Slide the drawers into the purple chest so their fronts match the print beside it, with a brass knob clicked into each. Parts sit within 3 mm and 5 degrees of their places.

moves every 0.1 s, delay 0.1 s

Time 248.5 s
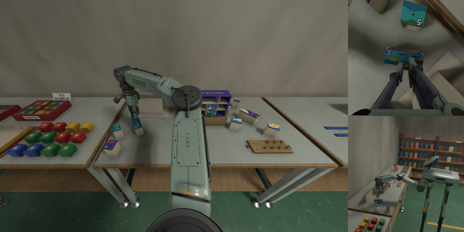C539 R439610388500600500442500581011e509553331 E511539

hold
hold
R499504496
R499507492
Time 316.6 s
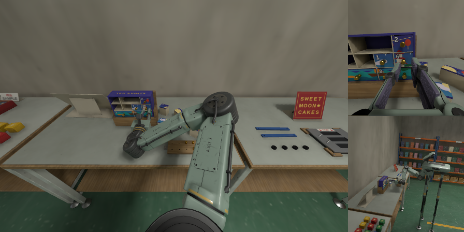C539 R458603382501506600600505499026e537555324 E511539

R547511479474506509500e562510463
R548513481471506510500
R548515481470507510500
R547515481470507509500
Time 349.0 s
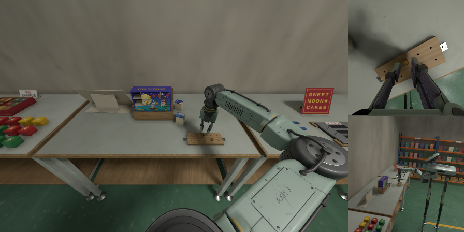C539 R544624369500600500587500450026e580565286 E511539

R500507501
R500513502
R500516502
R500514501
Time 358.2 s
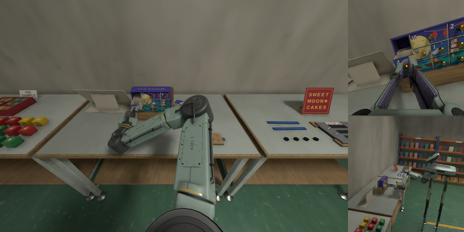C539 R439603391501499600596527499011e519563332 E511539

hold
R500500508
R500500517
R501500525
R500500527e499499500
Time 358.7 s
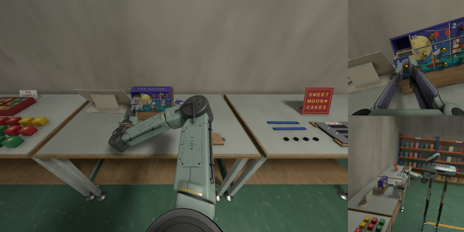C539 R439603395501499600596527499011e519563332 E511539

R500500526e499498500
R500499522
R501500517
R500500513
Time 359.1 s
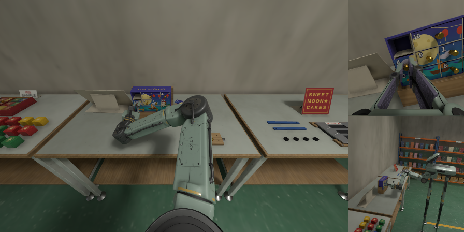C539 R439603405501499600596527499011e518563332 E511539

R500500507
hold
hold
R500499502500500500515
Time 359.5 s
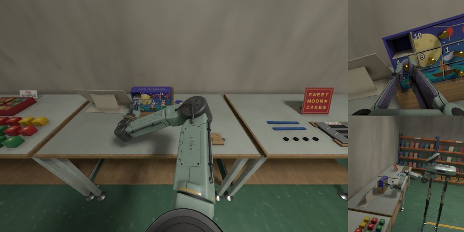C539 R439603407501500600596527499011e518564332 E511539

R500499500
hold
hold
hold
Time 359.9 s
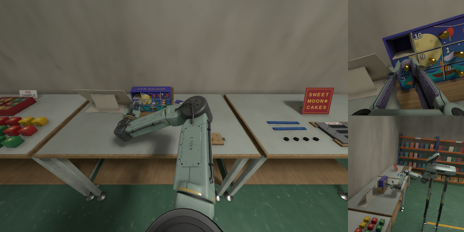C539 R439603407501500600596527499025e518564332 E511539

hold
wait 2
R500500490
R503502481500500501500
R514506474498500503500
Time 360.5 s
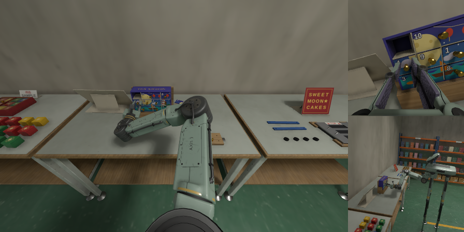C539 R439603406501500600596527499026e518563332 E511539

R529512473496501506500e527499493
R546516472491501511500e545500486
R557518472487502516500e560502478
R563517471482504520500e571503468
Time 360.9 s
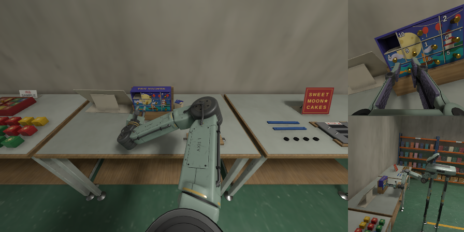C539 R449607395501506600594535497026e529563329 E511539

R563516470479505522500e572503458
R564514468477508523500
R565513466476510523500
R563512465476511522500
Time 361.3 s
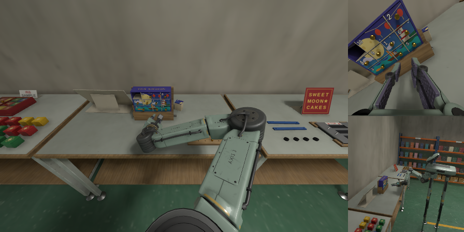C539 R475613382502534594578558477026e558564312 E511539

R563511464476512521500e553498428
R562509463476514520500
R561508462476516519500
R560507462476517518500
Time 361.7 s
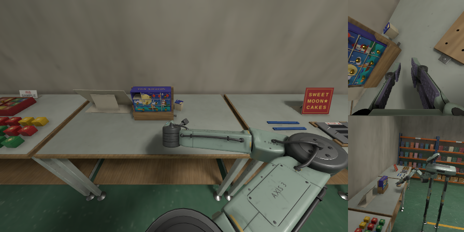C539 R503618366503566575550564442026e583565277 E511539

R562506460475518516500
R562505460475520514500
R562505460476521513500e506496447
R561505461476521511500e502493456
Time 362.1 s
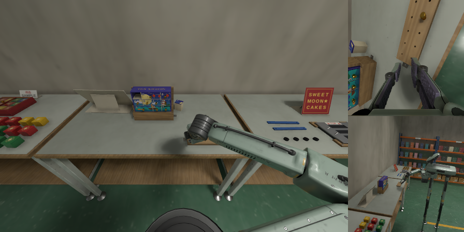C539 R525620351502585552522550416026e588564257 E511539

R562504460476522509500e499492464
R561503460476523507500e498491472
R562503460478523505500e497491475
R562502461482523503500e496491474
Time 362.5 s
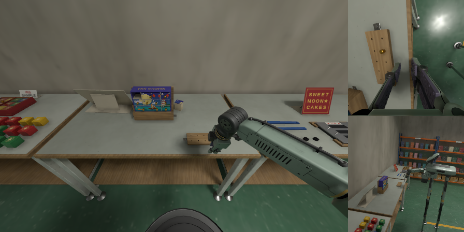C539 R549622335500598522489522403026e589562240 E511539

R562502462486523502500e495493474
R558502467491521501500e495496474
R549502474495516500500e495497477
R536502481498511499500
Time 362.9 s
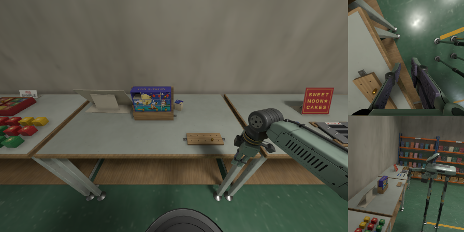C539 R576623318499600501456501410026e586559227 E511539

R522501489499506499500
R510501496
R504501499
hold
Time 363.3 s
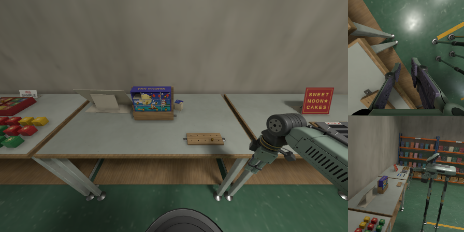C539 R584623314500600500449500414026e586560224 E511539

hold
hold
B504504500
B511511500
B520520500
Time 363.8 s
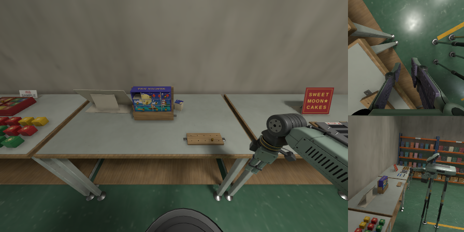C539 R584623314500600500449500414026e585560224 E511539

B527527500
B533533499
B537537499
B540541499
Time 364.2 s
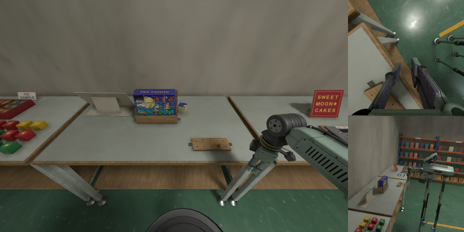C539 R584623314500600500449500414026e584560227 E511539

B540541500
B538539500
B536536500
B530531500
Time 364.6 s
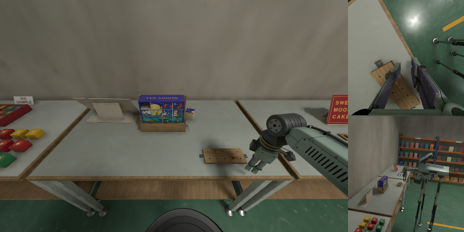C539 R584623314500600500449500414026e586559224 E511539

B524524500
B516516499
B508508499
hold
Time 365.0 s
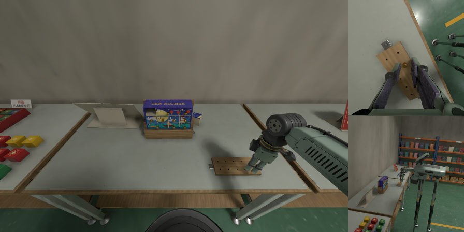C539 R584623314500600500449500414026e586559224 E511539

hold
hold
hold
hold
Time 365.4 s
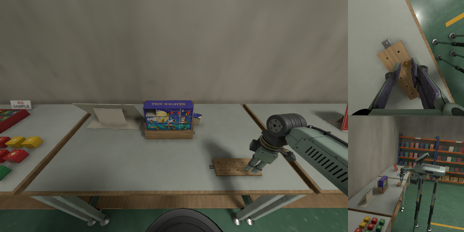C539 R584623314500600500449500414026e586559224 E511539

hold
R498506502
R497511503
R497511503
R499506502
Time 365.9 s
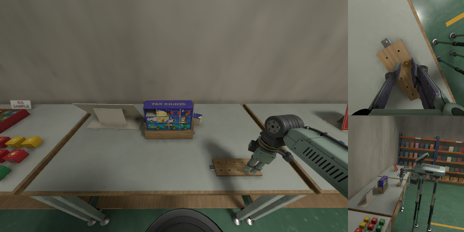C539 R583626315500600500449500414026e586561225 E511539

R500507500
R500510500
R500510500
R500505500
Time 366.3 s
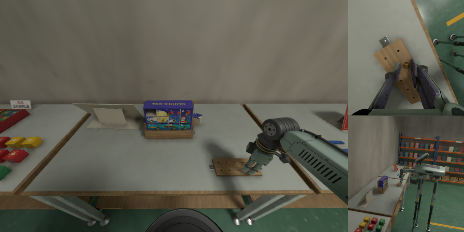C539 R583629315500600500449500414026e587563225 E511539

hold
hold
R500500500500500500474
hold
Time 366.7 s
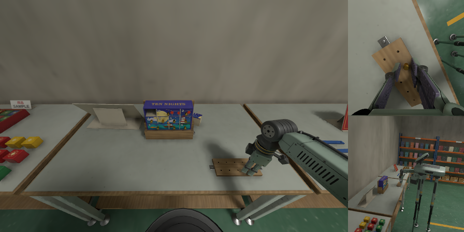C539 R583630315500600500449500414026e587563225 E511539

hold
hold
hold
hold
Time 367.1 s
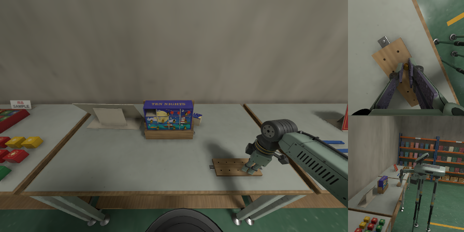C539 R583630315500600500449500414012e587563225 E511539

hold
hold
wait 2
R500493500
R499485501e498490501
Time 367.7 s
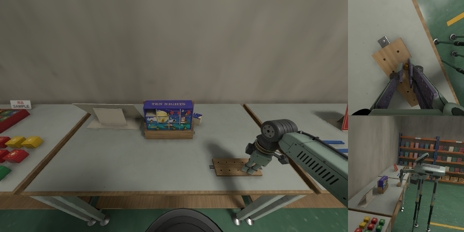C539 R583630315500600500449500414011e587563225 E511539

R493475509e498484509
R485470521500499500500e500483522
R476472539e502485541
R471479552500498500500e502488556
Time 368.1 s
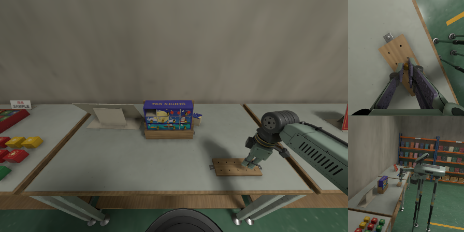C539 R580621319500600500450500414011e586558229 E511539

R468483562500498500500e499490566
R468485564500498500500e494492568
R470486564501498500500e489494566
R470486564501497500500e485497564
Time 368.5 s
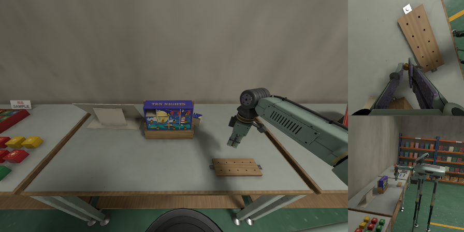C539 R568614342500600499452499412011e586554254 E511539

R470486564e480497564
R471488563501498500500e475498562
R471488562501498499500e469499560
R469488562501497499500e463501560
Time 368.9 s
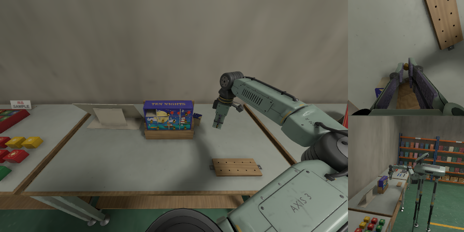C539 R556608368500600499455499411011e578553281 E511539

R467489562e457503559
R466492559501498500500e453505555
R467503548501498500500e458508544
R470512534502498499500
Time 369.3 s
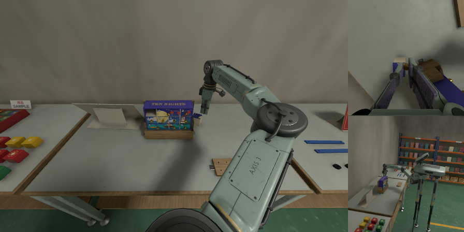C539 R541603396499600499458498409011e556554311 E511539

R482518518502498499500
R493517506
R500512500
hold
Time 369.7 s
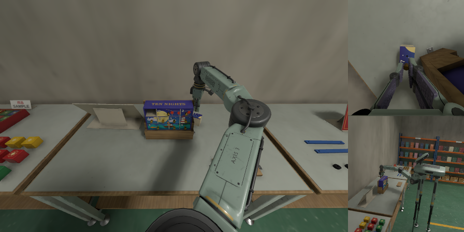C539 R534609403500600500460500408011e553557315 E511539

hold
hold
R507503497
R511506494
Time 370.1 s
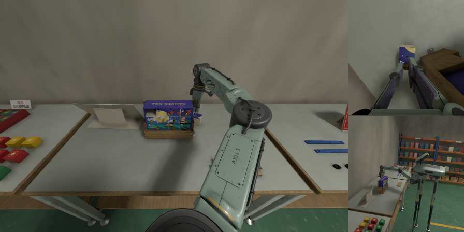C539 R534610403500600500460500408011e553558315 E511539

R510509494
R504509497
R500509500
R500509500
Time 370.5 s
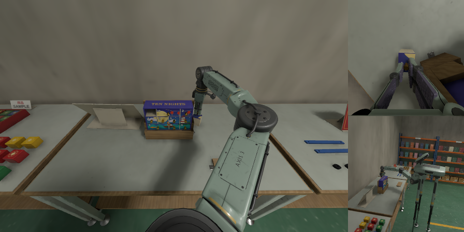C539 R537614401500600500460500408011e557559312 E511539

R500506500
hold
R500500500
hold
R500501500
R500503500
R500507500e500499500
R500510500
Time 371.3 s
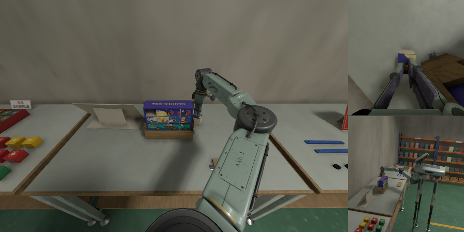C539 R537616401500600500460500408011e557561313 E511539

R500513500
R500514500
hold
hold
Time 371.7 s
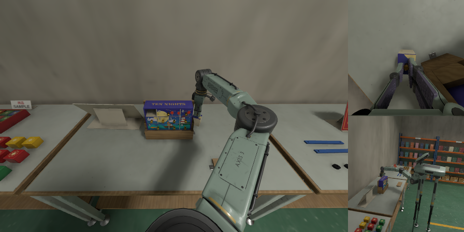C539 R537616401500600501460501408011e557561313 E511539

R500500500
R500486501
R501468506501499500500
R502453509504497500500e490480500
R504442503511496500500e506470483
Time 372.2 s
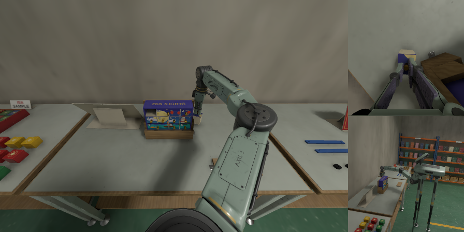C539 R538611401500600501461501408011e555558313 E511539

R505437491518495499500e527469461
R506434477523494499500e544483447
R506436468525494499500e547498444
R507439464525494499500
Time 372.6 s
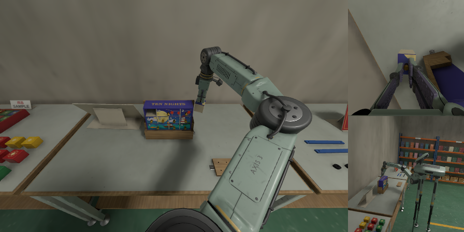C539 R539586399501597523467522408011e564548301 E511539

R507441462524494498500
R506447465524494497500
R505455471523495497500e523505448
R505468481518496498500e515505462
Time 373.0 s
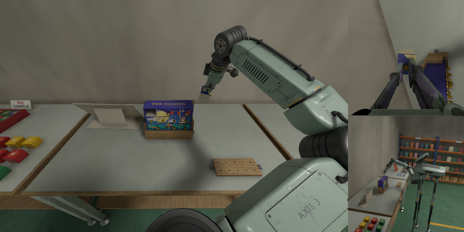C539 R542560382501580559477558422011e581548271 E511539

R503479490512497498500
R501490496
hold
hold
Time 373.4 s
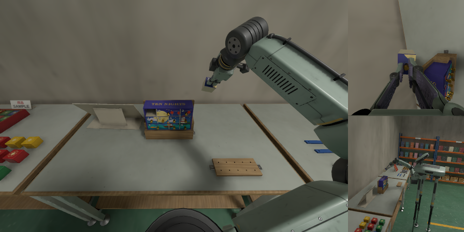C539 R543552378501571571482569430011e583549265 E511539

hold
hold
B498502500
B494507500
B490513500
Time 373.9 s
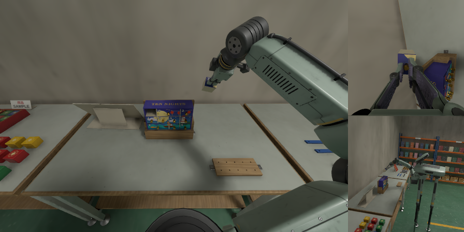C539 R543552378501571570481569430011e582549265 E511539

B486520500
B482525500
B479529500
B476533500
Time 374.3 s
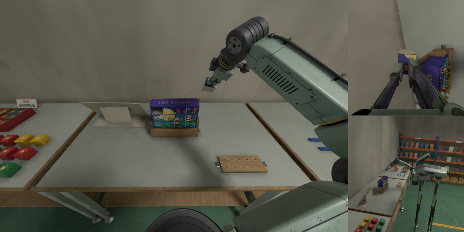C539 R543552378501571570481569430011e584549266 E511539

B474537500
B471540500
B469543500
B469543500
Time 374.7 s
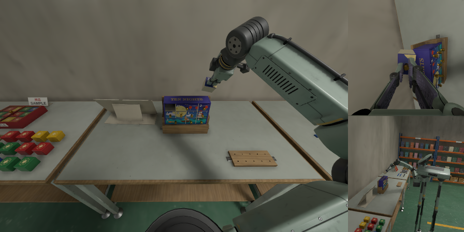C539 R543552378501571570481569430011e585549266 E511539

B468544500
B468545500
B467545500
B469544500
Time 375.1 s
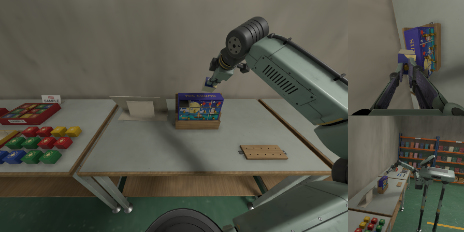C539 R543552378501571570481569430011e585549267 E511539

B470542500
B473538500
B475535500
B477531500
